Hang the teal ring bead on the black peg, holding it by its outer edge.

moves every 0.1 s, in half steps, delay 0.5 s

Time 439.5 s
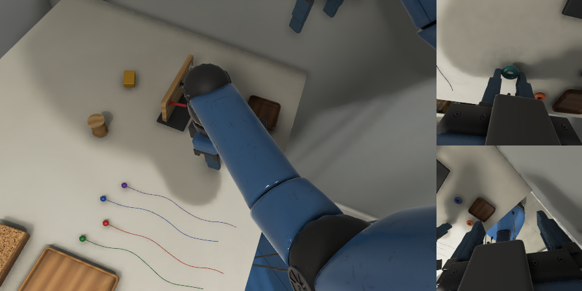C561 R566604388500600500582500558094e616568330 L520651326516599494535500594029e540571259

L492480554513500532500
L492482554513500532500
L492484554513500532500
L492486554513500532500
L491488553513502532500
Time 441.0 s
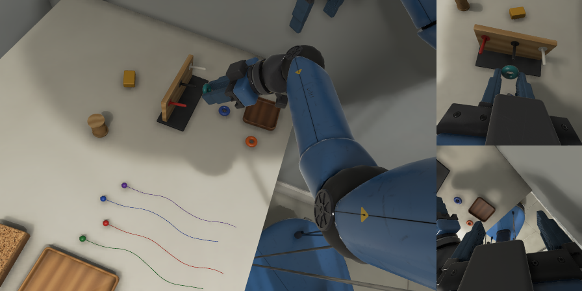C561 R566604388500600500582500558094e616568330 L513638362433569525535500594029e548569272

L499500498
hold
hold
L497500499
hold
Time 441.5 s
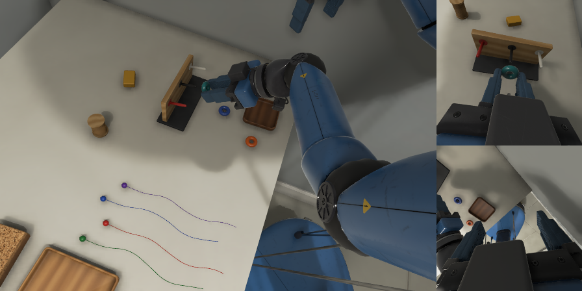C561 R566604388500600500582500558094e616568330 L513638363428564527536500593029e549568274

L499500498
hold
hold
L495502503
L487504506
L484504508
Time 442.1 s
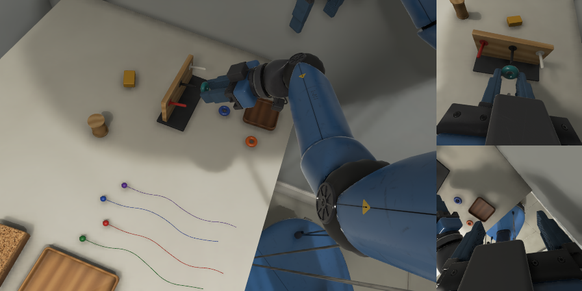C561 R566604388500600500582500558094e616568330 L512639362428564527536500593029e549568273

L481506507
L481506507
L484504508
L483504506
L481504507
L479506507
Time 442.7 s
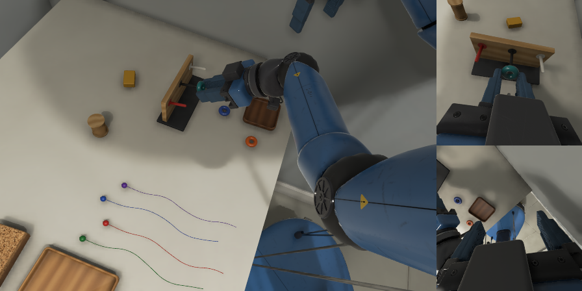C561 R566604388500600500582500558094e616568330 L509640364428564527536500593029e548568275

L477506508
L481506507
L489506505
hold
L499500498
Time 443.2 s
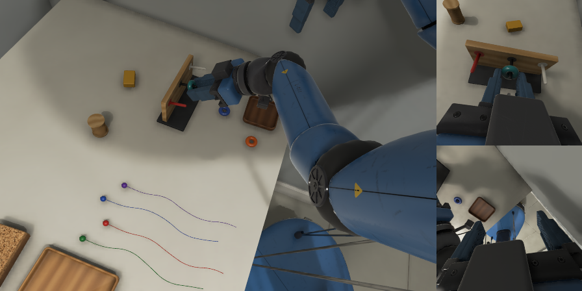C561 R566604388500600500582500558094e616568330 L504641365428564527536500593029e547567278

hold
L499500498500498500500
L500500500
hold
L500500500500500500522
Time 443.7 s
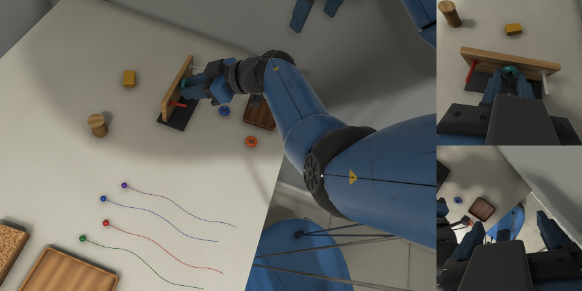C561 R566604388500600500582500558094e616568330 L501642367428564527536500593029e545565281

hold
hold
hold
hold
hold
L502498499
